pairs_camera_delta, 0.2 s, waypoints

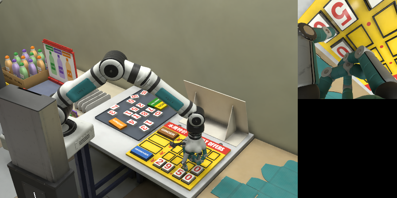R 199 293 1651, 0 87 49, 67 -36 65, 53, tips 0 -49 146, -14 4 118, 16 22 147, -15 22 147, 20 7 91. Base. Camera 1173, -4 -85 -52

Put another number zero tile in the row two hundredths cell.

position x=-23 y=-23 z=+40 rotation rx=+0.1 ry=+4.5 rz=+2.2 grip=-1 index index_x=-3 index_y=+2 index_z=-4 middle middle_x=+0 middle_y=-1 middle_z=+0 ring ring_x=+0 ring_y=-1 ring_z=+0 little little_x=+0 little_y=-1 little_z=+2 | base forward=+0 left=+0 turn_left=+0.0
